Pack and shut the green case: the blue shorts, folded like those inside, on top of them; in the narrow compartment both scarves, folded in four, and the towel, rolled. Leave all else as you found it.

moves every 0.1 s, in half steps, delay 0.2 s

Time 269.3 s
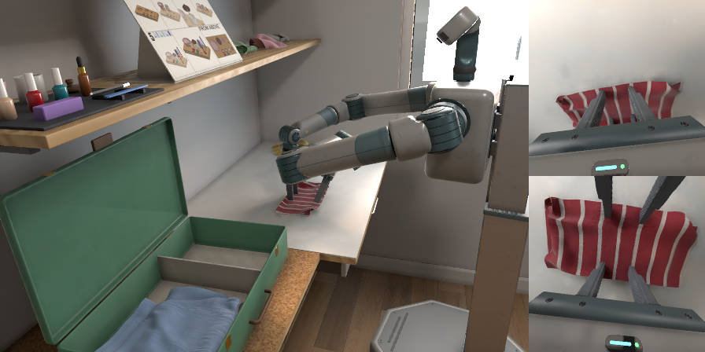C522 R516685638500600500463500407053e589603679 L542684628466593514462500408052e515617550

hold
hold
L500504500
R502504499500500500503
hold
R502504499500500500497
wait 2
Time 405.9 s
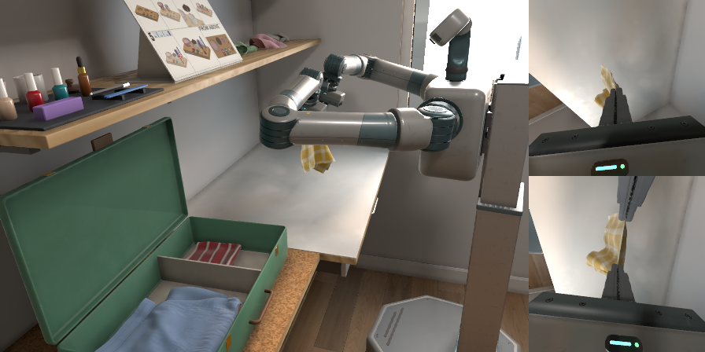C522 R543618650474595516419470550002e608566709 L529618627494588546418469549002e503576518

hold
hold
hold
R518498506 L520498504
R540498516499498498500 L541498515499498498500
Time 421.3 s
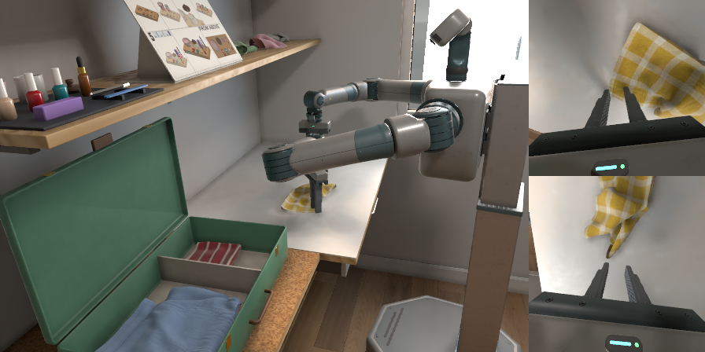C522 R545659674500600500408500539037e618594717 L537686605500600500474500597032e504605527

hold
L502502499
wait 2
L502504499500500500496
L501504502
L500502503500500500495
L501504504
L500504506500500500494
L500502506
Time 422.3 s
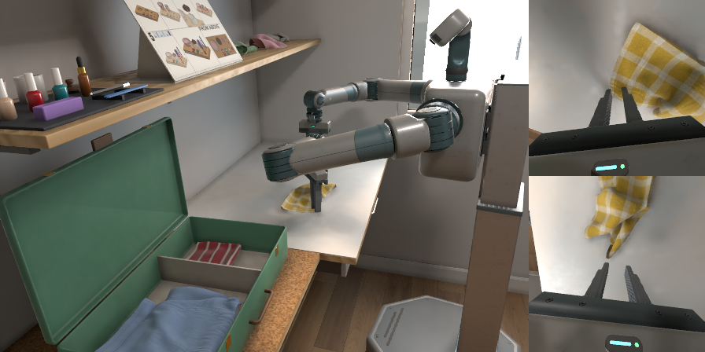C522 R545659674500600500408500539037e618593717 L537686605500600500474500597024e504605528

L500504506500500500496
L500504506
L500502506501500502496
L500504506
L500504506500500500497
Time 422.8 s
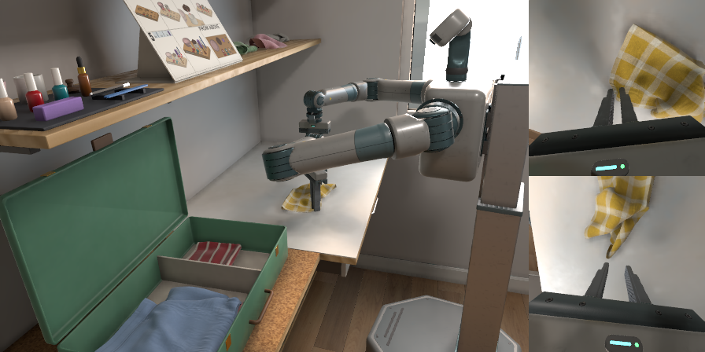C522 R545659674500600500408500539037e618593717 L536686606500600500474500596010e504605529

L500504506500500500500
L498504504500500500497
L498504504
L500502503
L500504503
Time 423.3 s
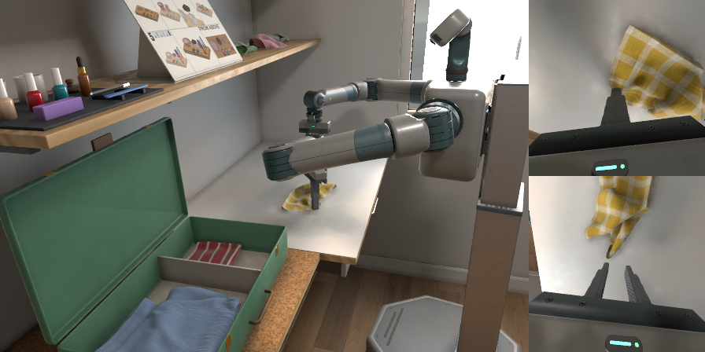C522 R545659674500600500408500539037e618593717 L536685607500600500474500596000e504605530

hold
hold
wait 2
L502498499500500500506
L502490499500500500509
L500480497
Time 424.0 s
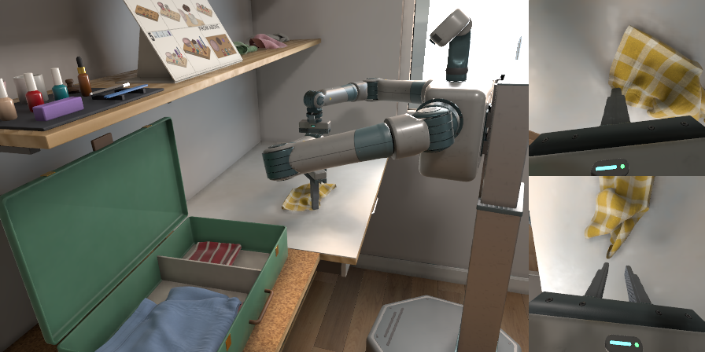C522 R545659674500600500408500539037e618593717 L536685608500600500474500597001e504605530

L500468497500500500516
L502460496
L503454495500500500514
L502454493
L503458492500500500506
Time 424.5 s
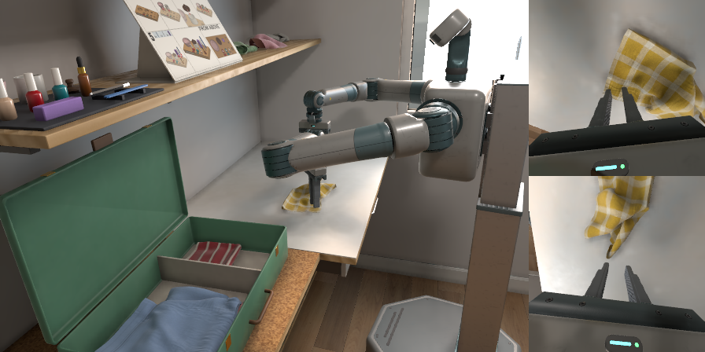C522 R545659674500600500408500539037e618593718 L536681607500600500474500597037e504603530

L502466493
L503474495
L502482496
hold
hold
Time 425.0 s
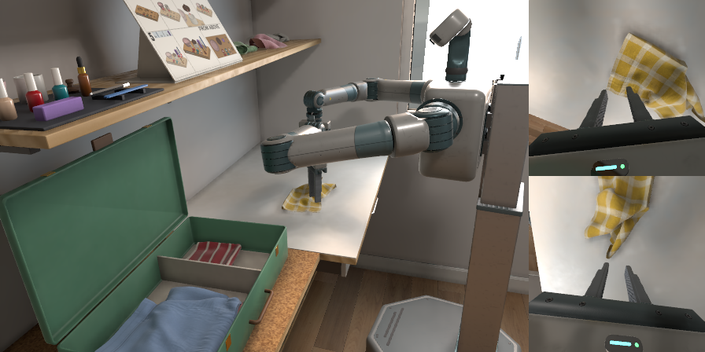C522 R545659674500600500408500539037e618593718 L536674606500600500474500597044e503599529

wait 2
L502506499
L502514499500498500500
L502526499
L500536500501496502500
L499542498501496502500
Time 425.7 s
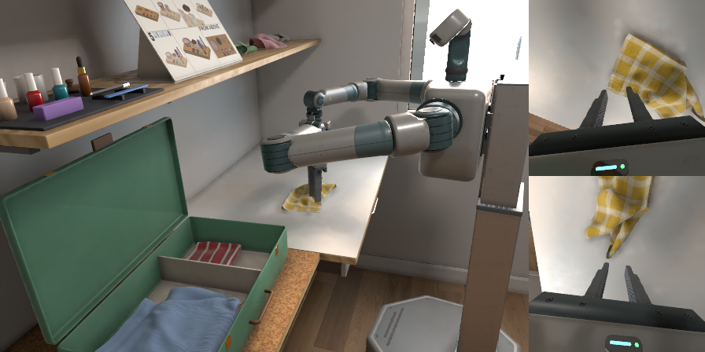C522 R545659674500600500408500539037e618593717 L536674606500600500474500596044e503599528

L499544498501496502500
L499538498500496500500
L500530497
L502518499
L502510499
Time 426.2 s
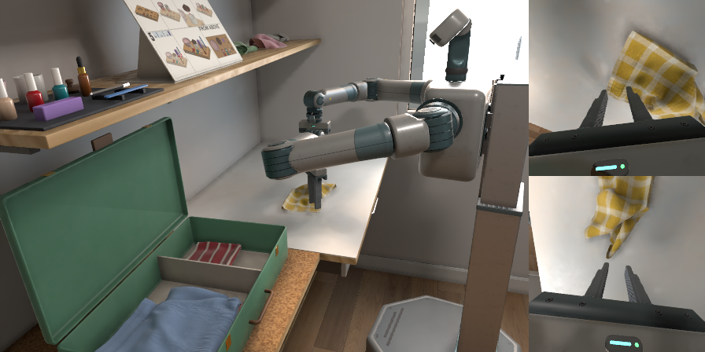C522 R545659674500600500408500539037e618593717 L536682606500600500471500596044e504604528

hold
hold
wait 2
L502500499
L502502499
L502504499
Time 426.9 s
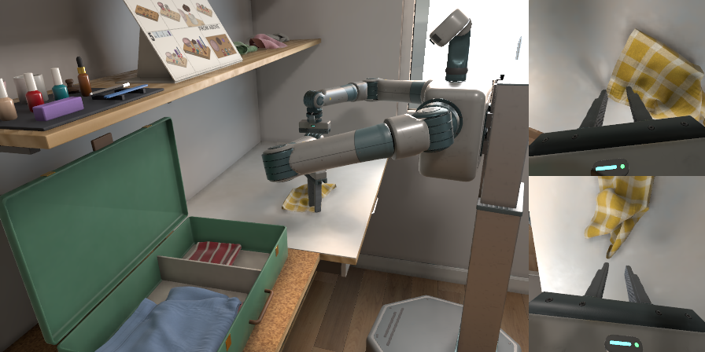C522 R545659674500600500408500539037e618593717 L536685606500600500470500596044e504605528

L502504499
L502506499501500502497
L502506499501500502509
L502506499
hold
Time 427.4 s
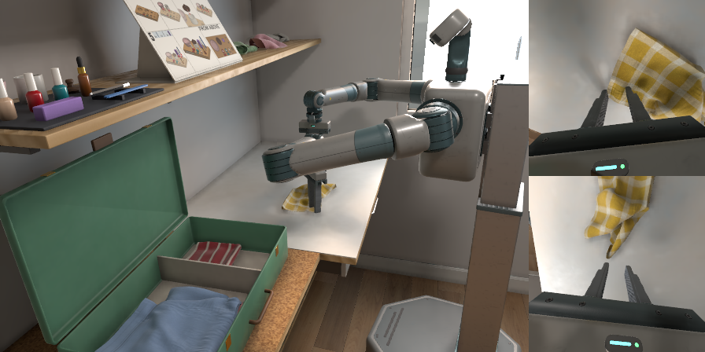C522 R545659674500600500408500539037e618593717 L536686606500600500470500596042e504606528

hold
L502504499
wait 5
L502504499500500500495
hold
hold
L501502502
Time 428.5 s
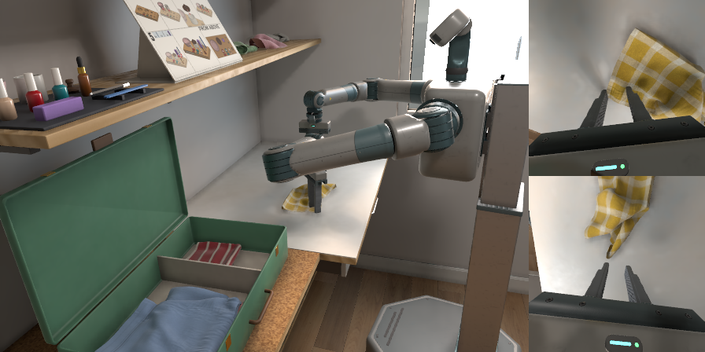C522 R545659674500600500408500539037e618593717 L536686606500600500470500596041e504606528

hold
L500504500
L502504499
hold
hold
hold
L502502499
hold
L502504499
hold
hold
hold
hold
hold
hold
hold
hold
hold
L502502499
hold
L502504499
hold
hold
hold
hold
hold
hold
hold
hold
hold
hold
hold
L502502499
hold
L502504499
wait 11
L502502499502500499494
L500504500
hold
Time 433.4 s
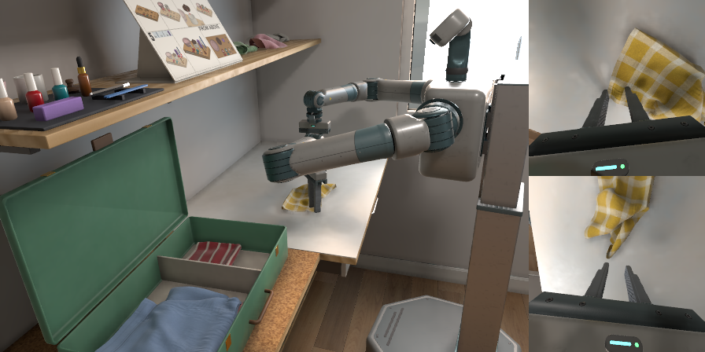C522 R545659674500600500408500539037e618593717 L536686606500600500470500596038e504606528

hold
L501504502501500502495
hold
hold
hold
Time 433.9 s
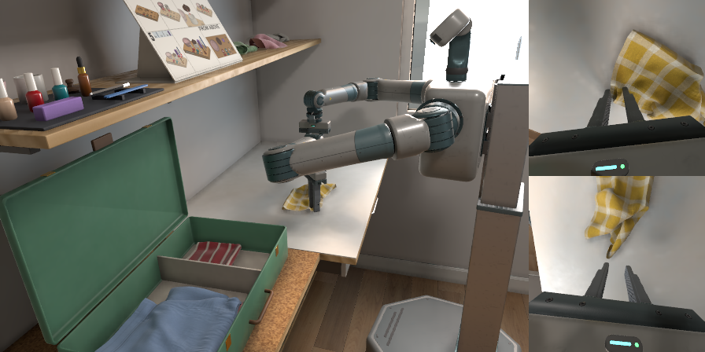C522 R545659674500600500408500539037e618593717 L535686606500600500470500596027e504606528

L501502502500500500494
hold
L501504502
hold
L500504500500500500495
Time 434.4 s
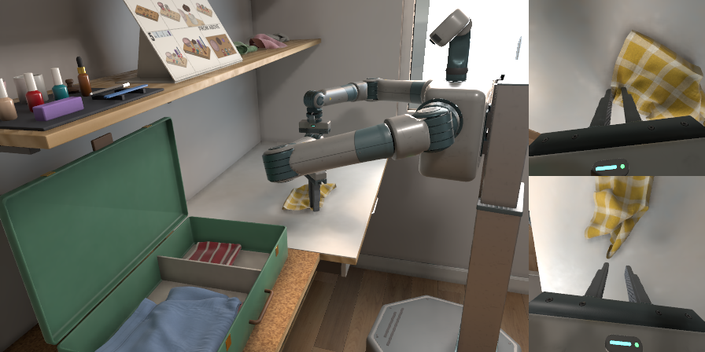C522 R545659674500600500408500539037e618593717 L535686607500600500471500596022e504606529

hold
L500504500500500500497
hold
L502504499500498500497
hold
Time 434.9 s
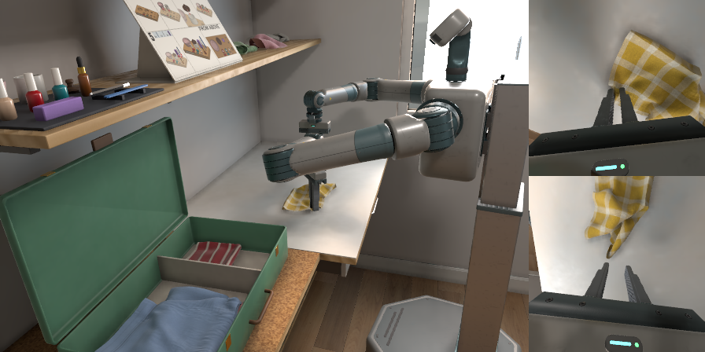C522 R545659674500600500408500539037e618593717 L535686607500600500471500596014e504606529

L502504499500500500497
hold
L502504499500500500497
L500504500
L501504502500500500497
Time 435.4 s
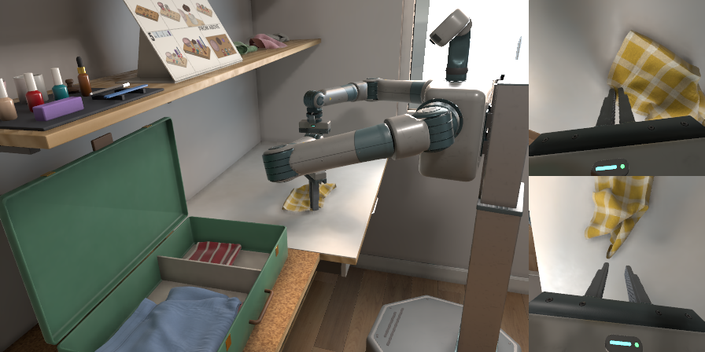C522 R545659674500600500408500539037e618593717 L535686607500600500470500596002e504606529

hold
hold
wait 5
L497494500500496500500
L497484500500492500500
L492468499500488500500
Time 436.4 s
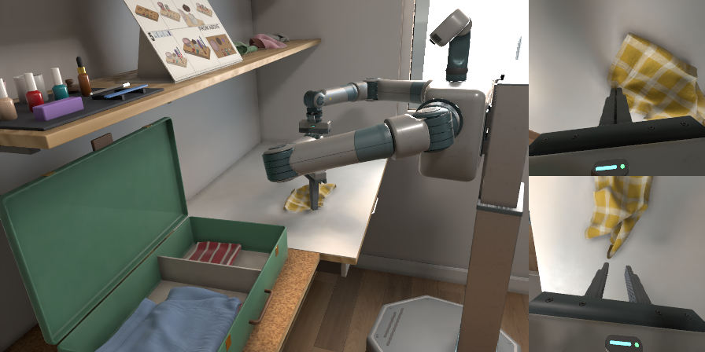C522 R545659674500600500408500539037e618593717 L535686607500600500471500596002e504606529

L489452499500484500500
L486444499500480500500
L483442502500478500500
L480448501500476500500
L479454503500474500500
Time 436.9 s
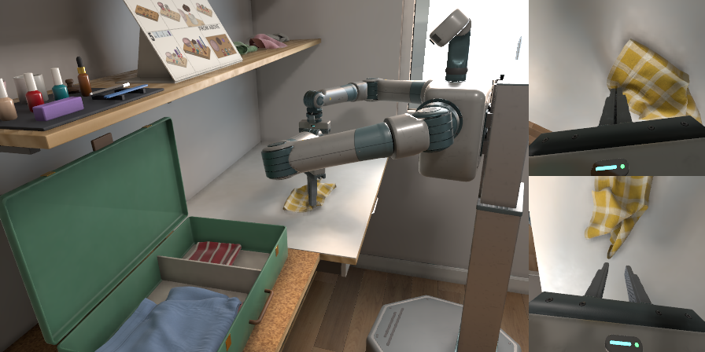C522 R545659674500600500408500539037e618593718 L533680608500600500463500593002e504603529

L479460503500474500500
L477462501500472500500
L474464501500474500500
L474466501500474500500
L473468502500474500500
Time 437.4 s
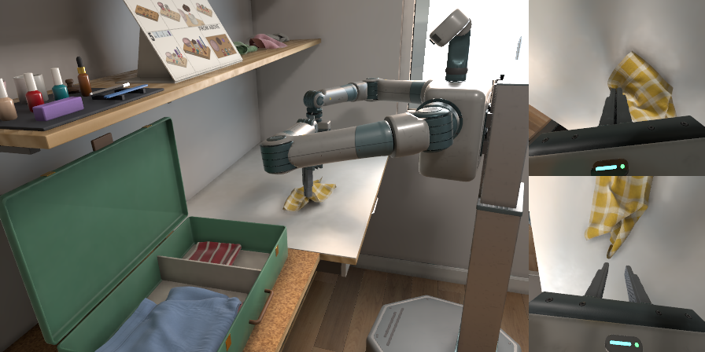C522 R545659674500600500408500539037e618593718 L529671608500600500448500585002e503598527

L473470502500472500500
L471472503501472502500
L471476503501474502500
L470480502500474500500
L470484502500474500500
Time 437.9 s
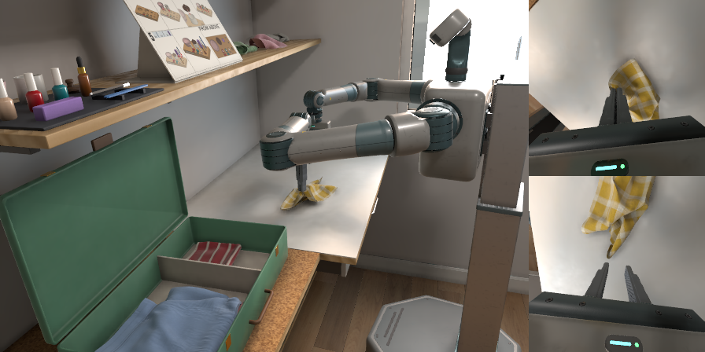C522 R545659674500600500408500539037e618593718 L523665609500600500433500574002e503595526

L471486503500476500500
L473490502500478500500
L479494503501482502500e500490503
L483496502501486502500e500494500
hold
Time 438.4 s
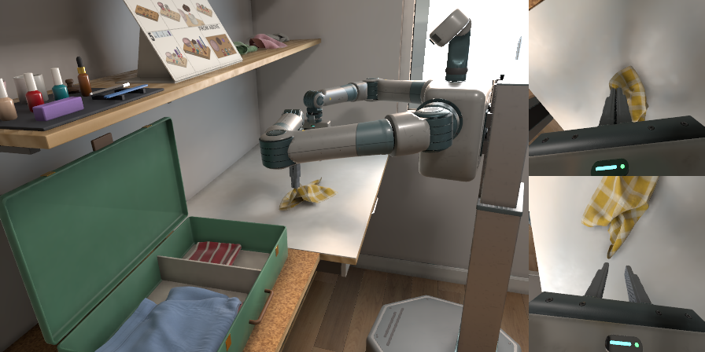C522 R545659674500600500408500539037e618593718 L517662609500600500421500562002e503594525

hold
hold
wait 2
R503498495501502502500 L499494498500496500500
R507496489501504502500 L494490500500492500500
R510494481500508500500 L484484500499488498500
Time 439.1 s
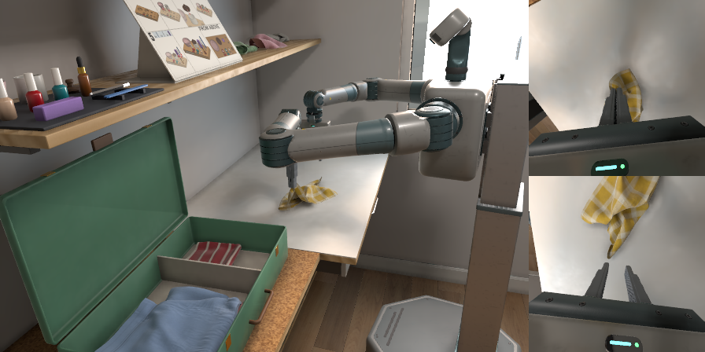C522 R545659674500600500408500539037e618593717 L515661610500600501418499557002e502593525

R512492474500510500503 L479478500499484498500
R514492467500514500500 L472474501500478500500
R516492460500516500500 L467470502500474500500
R518490456498516501500 L462470501498472501500
R516490454498516501500 L460472503498472501500
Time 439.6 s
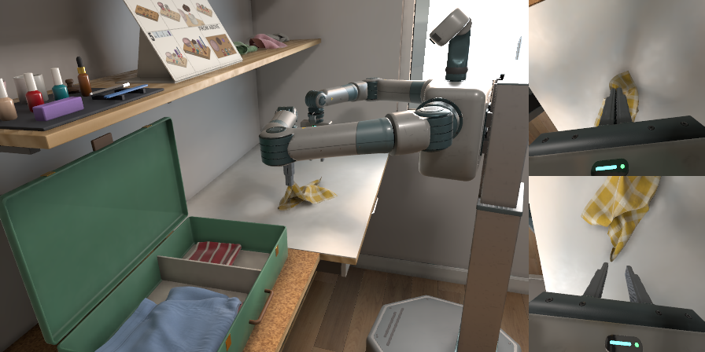C522 R547659671500600500410500543040e618593717 L512659610500600500413500550002e502591525

R516492454500518500500 L459474501498472501500
R513494454500518500503 L457478502500472500500
R513494454500518500500 L456482501500472500500
R512494453500518500500 L454486502500472500500
R511496454500518500500 L453490501500472500500
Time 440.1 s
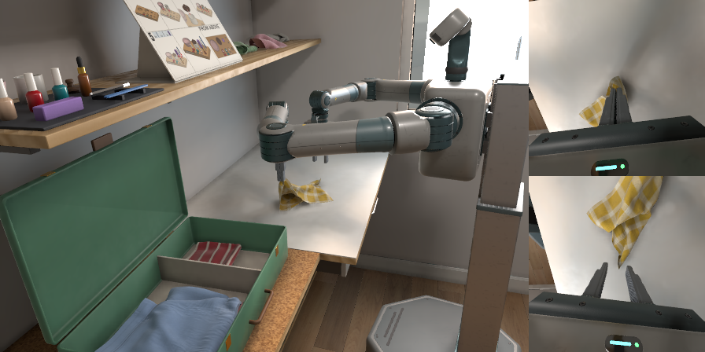C522 R549657662500600500416500554043e615593716 L504654610500600500405500533002e502588525

R511498454500516500500 L453494501500472503500
R509498452500516500500 L450498500500472503500
R508498451500516500500 L449498502500472503500
R507498452500516500500 L449500502500470500500
R507498452500516500500 L448500500500470500500e500494516
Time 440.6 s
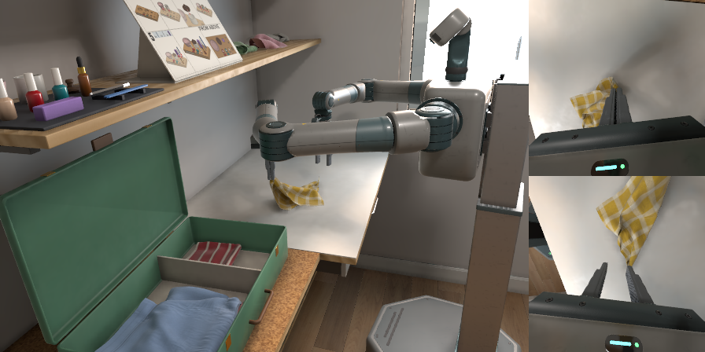C522 R551657653499600500423499563043e611594713 L494652611500600500401500514002e502588526

R507498452500516500500 L446502502500470500500
R505498451500516500500 L443502501501472502500
R505498451498516501500 L442502500501472502500
R504498449498516501500 L442504500501472502500
R505500454500516500500 L445506500501474502500
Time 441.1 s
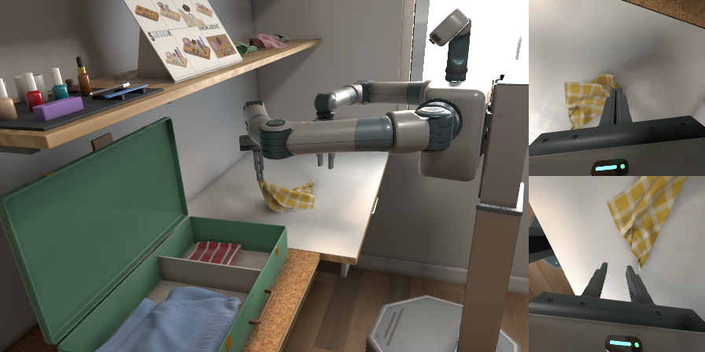C522 R552657644500600501430499572043e606594709 L483653611501600499400501494002e502587528

R503500458500514500500 L450506500501476502500
R501500467500512500500 L460506500500482503500
R502498475 L470504499498486501500
R503498485 L483502502
R502498493500502500500 L493500501
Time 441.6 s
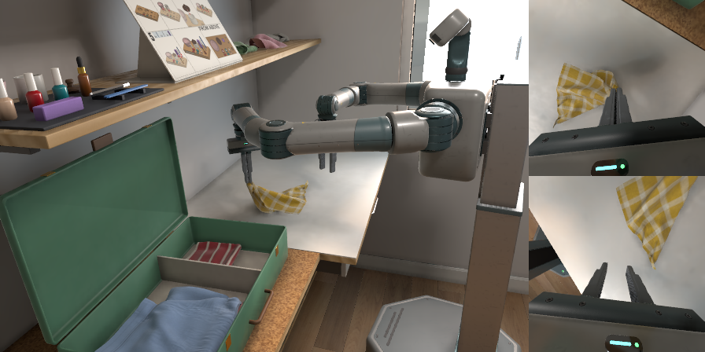C522 R552657635499600501438499578043e601595704 L472654611500600500403501477002e503588531

hold
R502498499
hold
hold
R493498492500502500500
R481500484500504500500
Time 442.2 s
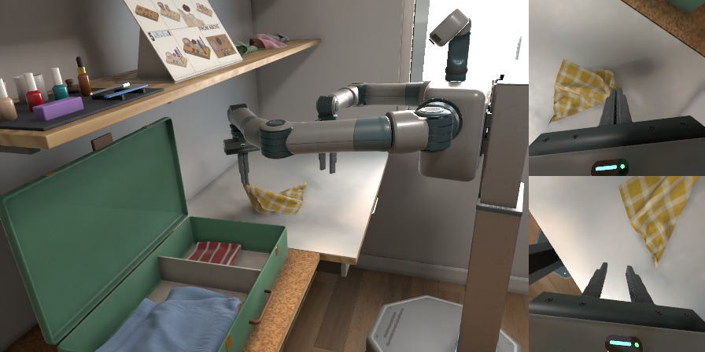C522 R552657633500600501439499580043e599595703 L470655611500600499403500474002e503588532

R465502472500508500500
R451504461500512500500
R436510450498516501500
R428514443498518501500
R422518440498518501500
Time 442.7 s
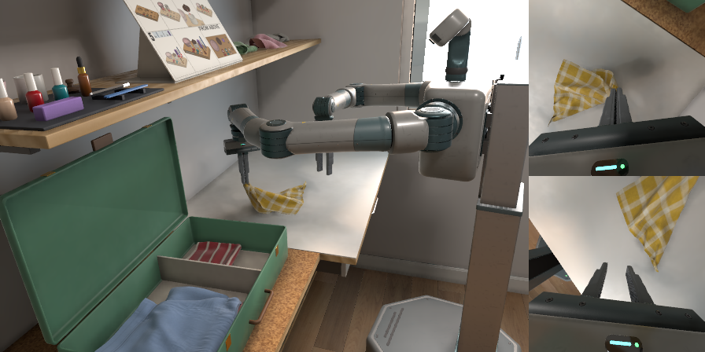C522 R548657630500600500442500582043e595595699 L470655611500600499403500474002e503588533

R421522439498518501500
R421526441498516501500
R422530443500516503500
R423538444501514502500
R428544446501512502500
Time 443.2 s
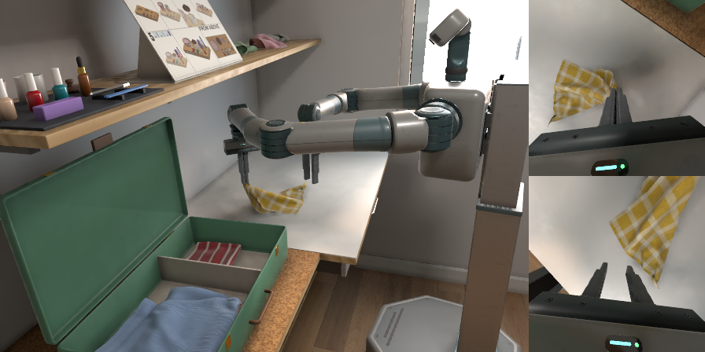C522 R532661618501600500452501588043e584598685 L470655611500600499403500474002e503588533

R433548449501510502500
R441546456500508503500
R453538467500508503500
R466530476
R480518486
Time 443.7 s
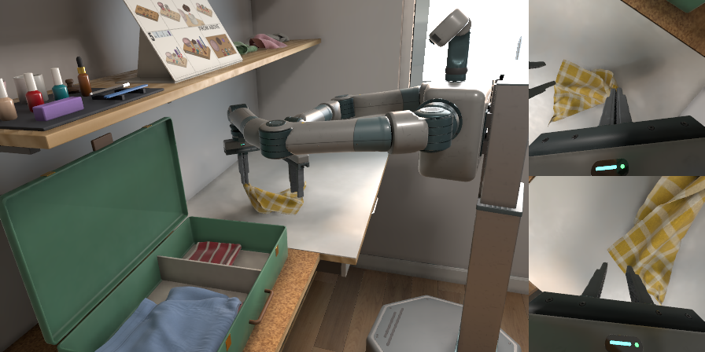C522 R518670607501600500460500592043e576602669 L469655611500600499403500474002e503588533

hold
hold
hold
hold
R503504500
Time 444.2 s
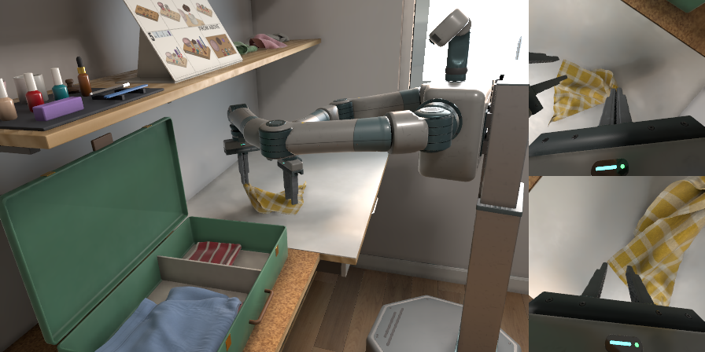C522 R513674604500600500462500593043e574604664 L470655611500600499403500474002e503588533

R504512502
R504524502
R505532503 L503498500500498500500
R507538502
R507540502
R504534502
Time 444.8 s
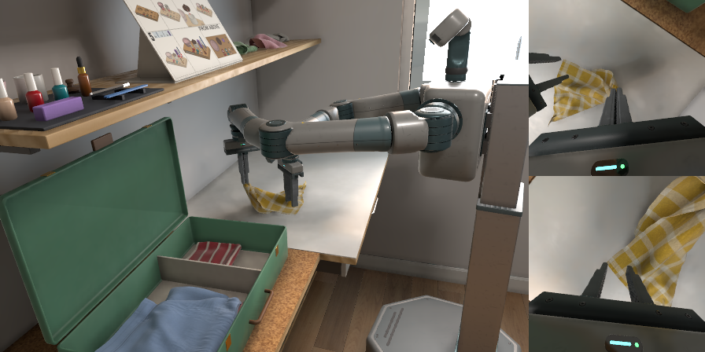C522 R513677604500600500462500593043e574606664 L470655611500600499403500474002e503588533

R504526502
R503516500
hold
hold
hold
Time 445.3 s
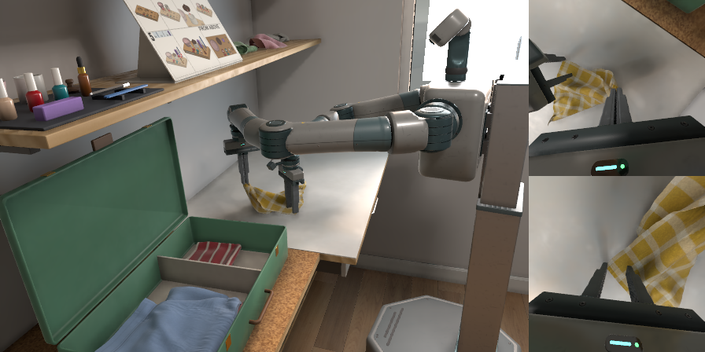C522 R514684605500600500462500593043e575609664 L470655611500600499404500473002e503588533

hold
R503500500
R503502500
R503504500
R503504500
R503506500
R503506500
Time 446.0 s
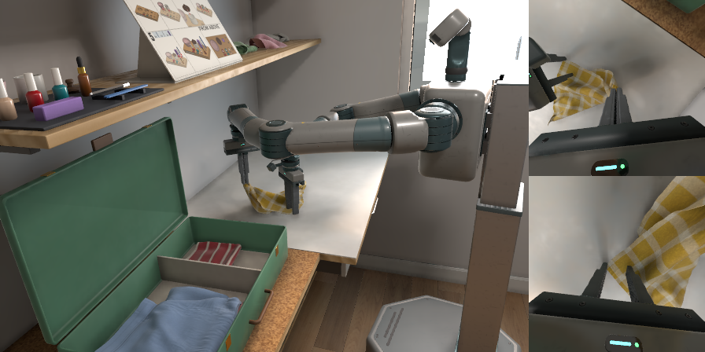C522 R514685605500600500462500593043e575610663 L470655611500600499404500473002e503588533

R503506500500500500497
hold
hold
hold
R504504502
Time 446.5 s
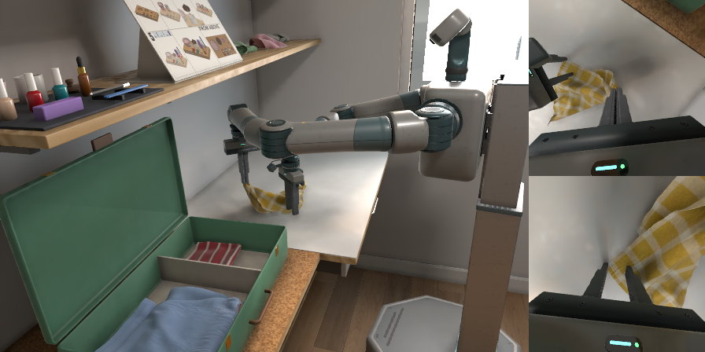C522 R514686605500600500462500593040e575610663 L470655611500600499404500473002e503588533

hold
hold
hold
L503496500
hold
hold
R503504503500500500495
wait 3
R503502503500502500495
